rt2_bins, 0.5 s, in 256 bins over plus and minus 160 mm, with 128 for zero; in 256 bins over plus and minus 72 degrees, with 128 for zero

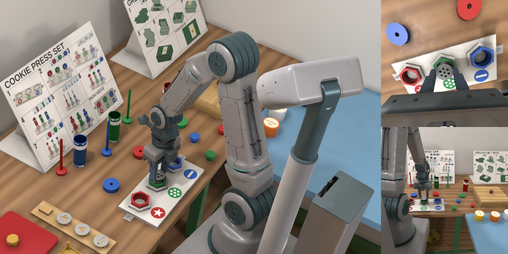R 382 -57 61, 0 0 -100, -4 -100 0, 38. Base. Camera -344 1019 1367, 39 -65 -65, -78 -61 13

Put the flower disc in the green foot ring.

0 128 128 122 128 128 126 183 128 128 128
